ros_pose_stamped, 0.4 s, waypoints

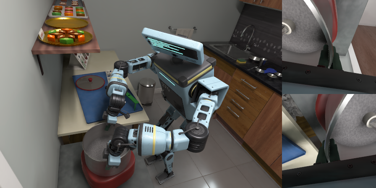R 586 52 108, 26 -8 -96, 30 95 0, 6. L 661 286 107, 25 -8 -96, 31 95 0, 6. Base. Camera 806 730 870, -44 -69 -58, -88 47 10
right_pose: {position: {x: 0.5858, y: 0.0518, z: 0.1077}, orientation: {x: 0.152, y: 0.979, z: -0.021, w: 0.136}}
right_gripper: {position: 0.0057}
left_pose: {position: {x: 0.6606, y: 0.2857, z: 0.1071}, orientation: {x: 0.157, y: 0.979, z: -0.021, w: 0.132}}
left_gripper: {position: 0.0056}
base: {forward: 0.0000, left: 0.0000, turn_left: 0.000}

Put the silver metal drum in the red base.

right_pose: {position: {x: 0.5843, y: 0.0512, z: 0.1086}, orientation: {x: 0.144, y: 0.979, z: -0.017, w: 0.142}}
right_gripper: {position: 0.0274}
left_pose: {position: {x: 0.6607, y: 0.2911, z: 0.1081}, orientation: {x: 0.154, y: 0.979, z: -0.012, w: 0.134}}
left_gripper: {position: 0.0296}
base: {forward: -0.0001, left: 0.0000, turn_left: 0.000}
